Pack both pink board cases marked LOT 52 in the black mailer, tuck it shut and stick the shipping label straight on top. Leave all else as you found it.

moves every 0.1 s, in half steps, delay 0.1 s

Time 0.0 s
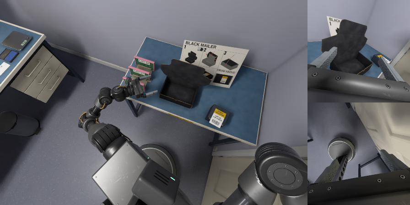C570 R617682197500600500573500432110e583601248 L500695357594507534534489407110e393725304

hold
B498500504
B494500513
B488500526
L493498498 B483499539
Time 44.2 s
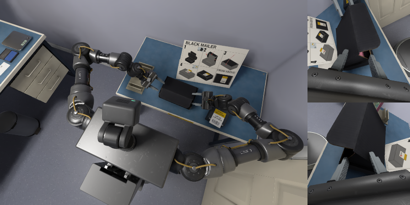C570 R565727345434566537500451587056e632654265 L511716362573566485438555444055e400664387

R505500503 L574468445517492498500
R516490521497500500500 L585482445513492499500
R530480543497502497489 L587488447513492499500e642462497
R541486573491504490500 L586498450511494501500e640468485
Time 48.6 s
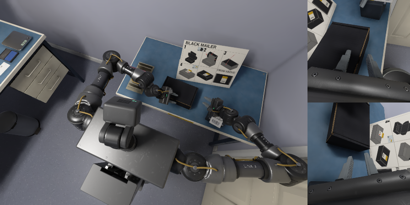C570 R585726340463559571507425566031e634658242 L537731347574567502477528407035e437678385

R538490402531508496500 L461464586477486504486
R540490400533508495500 L461464583477486504500
R541488396534508496500 L463462584477486504485
R541490396534508496500e452482395 L463464582477486504500
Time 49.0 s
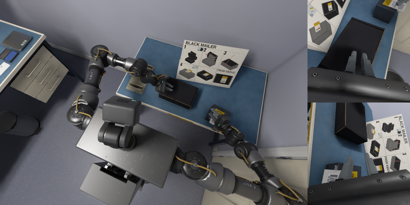C570 R593724320469543585508412548031e628662211 L529723364572569498486512402008e423670388

R540492397534510496500e458474420 L466464579480488505500
R538504404534510496500e479474465 L476480551487492504500
R536522414536510495500e510492518
R526554442531508496500 L501500504
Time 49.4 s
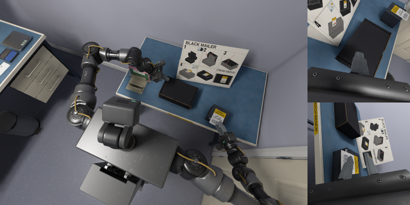C570 R601723300477523595507403525031e619658194 L523717377571571495493500400000e414665389

R514578474526506496500
R503568497517502498500
R494538503
R493510504 L496500498
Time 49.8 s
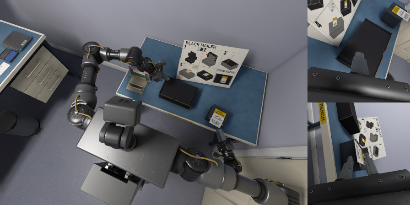C570 R604735294480509598505401510031e629668214 L524718377570571495493500400000e414665389

hold
hold
hold
hold
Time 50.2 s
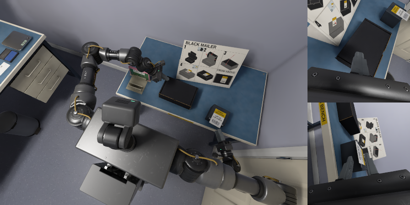C570 R603736294480508598505401509031e629670217 L524717377570571495493500400000e414665389

R500502503 L501502501
R499502501 L503500500
hold
hold
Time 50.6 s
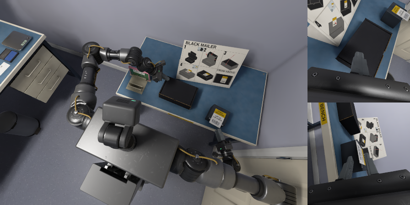C570 R603736294480508598506401509031e629671217 L524718377570571495493500400000e414665389

R501500501 L500500500
hold
R498500504
R494502524e500506503
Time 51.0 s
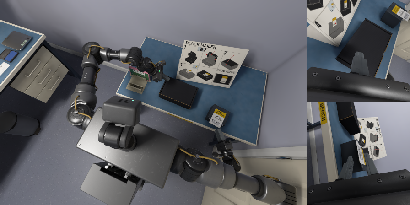C570 R603736294480508598506401509031e629671218 L524718377570571495493500400000e414665389

R490502546501500499494e501514510
R490502552e501514510
R491502543500500500500e501512510
R494502524
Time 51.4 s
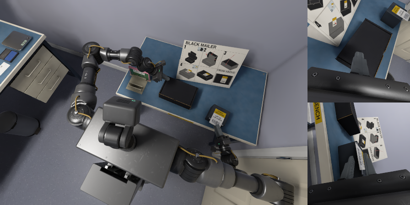C570 R602737303480507598505401509025e630673219 L524718377570571495493500400000e414665389

R497500508
hold
R500500500500500500476
hold
hold
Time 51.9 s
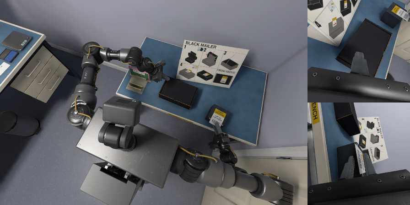C570 R601737305480508598505401509025e630674220 L524718377570571495493500400000e414665389

hold
hold
hold
hold
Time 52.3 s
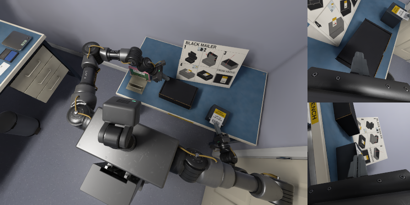C570 R601736305480507598505400508000e630674220 L524718377570571495493500400000e414665389

hold
R501486499491500505500
R499462499484500509500
R491428490485500508500
R477412483490500507500e472418418 Le501500501
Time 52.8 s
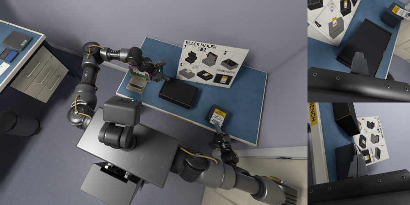C570 R601733305480511597508401513000e629669215 L524718377570571495493500400000e414665389

R453434513494498503500
R432470553497494503500
R422492581499494501500
R422496586499494501500
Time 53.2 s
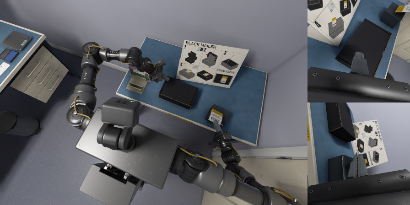C570 R593721308478515596510402518000e627661208 L524717377571571495493500400000e414665389

R420496582500494500500
R418494579500494500500
R418494579500494500500
R419494581499494501500
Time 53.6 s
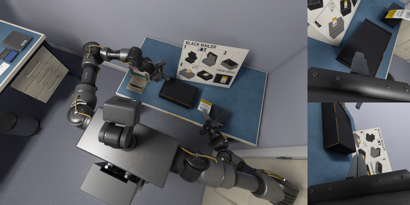C570 R577720325474516595510402519000e631673223 L524718377570571495493500400000e414665389

R420496582e500560610
R420496582499496501500e491556618
R418498579499494499500e482552618
R415500576499494499500e472552616
